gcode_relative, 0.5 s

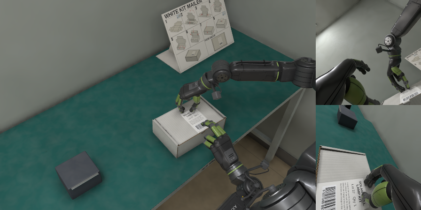R 589 -22 95, 2 0 -100, 66 75 1, 19, tips 15 32 124, 23 67 126, 6 64 126, -10 40 66, -21 39 60. L 409 50 163, 95 -5 -32, -32 0 -95, 78, tips 15 0 125, 24 -93 125, 6 -93 125, -10 -40 66, -21 -39 60. Base. Camera -11 595 989, 55 -43 -71, -61 -79 0

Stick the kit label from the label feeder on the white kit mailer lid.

T1 G91 G1 X-35.2 Y1.1 Z-1.5 A0.0 B0.0 C0.0 S13.7
T1 M100 (index) 0.0 -5.3 -1.3
T2 G91 G1 X0.4 Y0.0 Z0.6 A0.0 B0.0 C0.0 S78.8
